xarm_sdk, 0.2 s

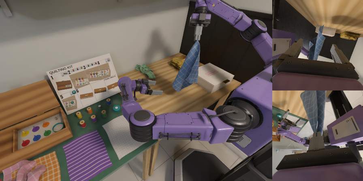R 456 -26 428, -44 43 -79, -68 -73 -1, 2. L 486 202 162, -28 -90 -33, 96 -28 -5, 94. Base. Camera 11 646 717, 63 -39 -67, -54 -84 -2
right.set_servo_cartesian([455.9, -25.6, 427.9, -178.9, 37.8, -42.4])
right.set_gripper_position(18)
left.set_servo_cartesian([486.1, 201.5, 161.9, -171.1, 70.6, 82.1])
left.set_gripper_position(850)
base.move(0.0, 0.0, 0.0)

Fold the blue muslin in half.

right.set_servo_cartesian([453.3, -39.5, 428.0, -179.6, 35.8, -32.8])
right.set_gripper_position(26)
left.set_servo_cartesian([503.9, 184.6, 160.4, -175.1, 77.7, 69.8])
base.move(0.1, 0.0, 0.0)
